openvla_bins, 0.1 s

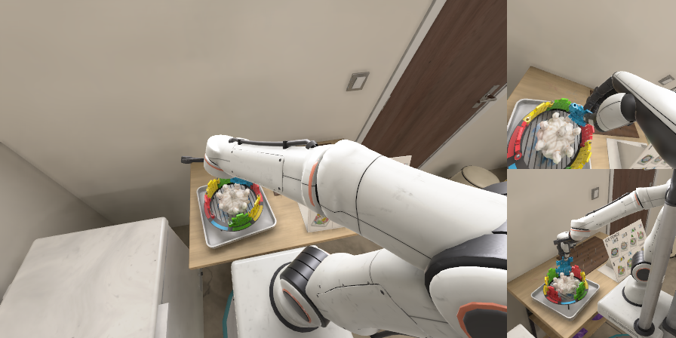R -65 4 717, 0 56 83, 15 -82 56, 2, tips 21 56 176, 33 79 178, 9 78 178, -14 61 80, -31 59 72. Base. Camera 1634, 0 -63 -77

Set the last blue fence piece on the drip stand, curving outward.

118 141 117 128 135 136 0 128 128 128 128 128 128 128 128 128 128 128 128 128 128 128 128 128 128
